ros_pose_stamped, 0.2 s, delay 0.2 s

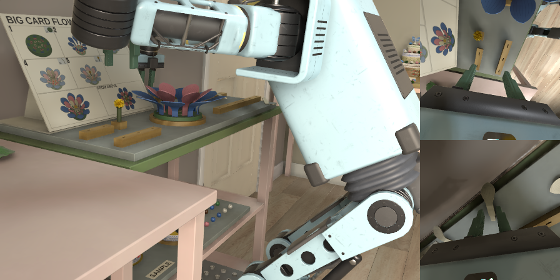R 722 -237 851, 10 -4 -99, -42 -91 0, 26. L 418 287 991, 0 0 -100, -100 -2 0, 59. Base. Camera -244 1119 1085, 44 -86 -25, -88 -47 5
right_pose: {position: {x: 0.7217, y: -0.2369, z: 0.8512}, orientation: {x: 0.975, y: -0.215, z: 0.054, w: 0.011}}
right_gripper: {position: 0.0264}
left_pose: {position: {x: 0.4177, y: 0.2874, z: 0.9906}, orientation: {x: 0.712, y: -0.702, z: 0.000, w: 0.003}}
left_gripper: {position: 0.0594}
base: {forward: 0.0000, left: 0.0000, turn_left: 0.000}

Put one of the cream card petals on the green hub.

right_pose: {position: {x: 0.7230, y: -0.2390, z: 0.8364}, orientation: {x: 0.974, y: -0.220, z: 0.054, w: 0.011}}
base: {forward: -0.0003, left: 0.0000, turn_left: 0.000}
